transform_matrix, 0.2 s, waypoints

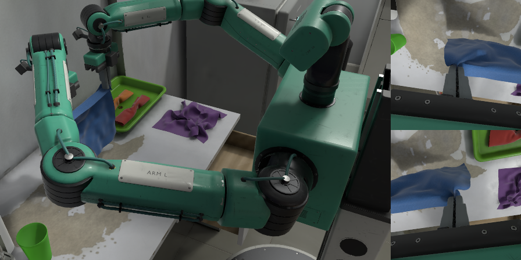R 682 -47 1046, -1 0 -100, -1 -100 0, 2. L 685 149 1047, 0 0 -100, 0 -100 0, 2. Base. Camera 14 796 1692, 31 -72 -62, -91 -40 1
right matrix: 1.000 -0.011 -0.011 0.682 -0.011 -1.000 -0.002 -0.047 -0.011 0.002 -1.000 1.046; gripper: 0.002
left matrix: 1.000 -0.002 -0.001 0.685 -0.002 -1.000 0.003 0.149 -0.001 -0.003 -1.000 1.047; gripper: 0.002
base: 0.000 0.000 0.000

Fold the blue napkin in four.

right matrix: 1.000 -0.021 -0.008 0.639 -0.021 -1.000 -0.007 -0.045 -0.008 0.007 -1.000 1.046; gripper: 0.003
left matrix: 1.000 -0.011 -0.002 0.642 -0.011 -1.000 0.006 0.151 -0.002 -0.006 -1.000 1.048; gripper: 0.003
base: 0.001 0.000 0.000
